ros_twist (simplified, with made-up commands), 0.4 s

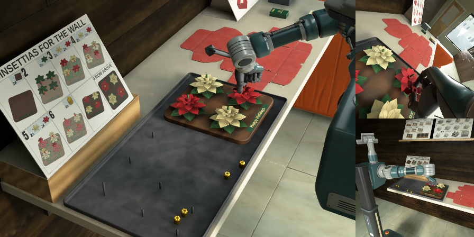R 460 -437 106, -1 0 -100, 7 -100 0, 5, tips 18 32 107, 18 59 108, 7 45 63, -10 43 56, -22 42 51. Base. Camera 32 806 955, 38 -71 -60, -88 -47 -1

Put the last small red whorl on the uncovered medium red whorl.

twist: {linear: {x: 0.025, y: -0.132, z: -0.015}, angular: {x: 0.00, y: 0.00, z: -0.15}}
gripper: {position: 0.000}
thumb: {thumb_x: 0.000, thumb_y: 0.000, thumb_z: 0.000}
index: {index_x: 0.000, index_y: 0.000, index_z: 0.000}
middle: {middle_x: 0.000, middle_y: 0.000, middle_z: 0.000}
ring: {ring_x: 0.000, ring_y: 0.000, ring_z: 0.000}
little: {little_x: 0.000, little_y: 0.000, little_z: 0.000}
cmd_vel: {linear: {x: 0.000, y: 0.000}, angular: {z: 0.000}}
